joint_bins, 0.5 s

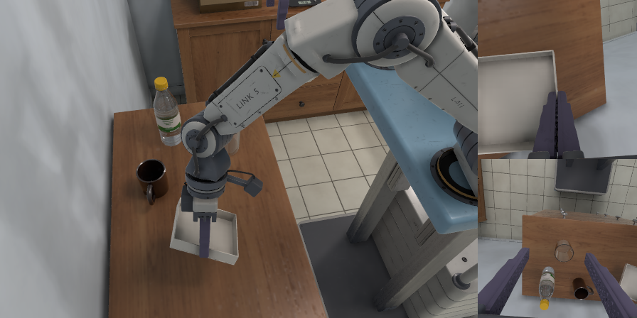R joints 7 -8 120 0 69 -7, 549 -219 383, 0 0 -100, 0 100 0, 80. L joints -10 43 96 -34 42 27, 772 191 161, 13 36 -92, 13 92 38, 1. Torso joints 917. Camera 767 491 813, -12 -60 -79, -98 19 1

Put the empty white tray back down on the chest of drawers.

128 128 128 128 128 128 255 169 170 96 195 155 55 0 128
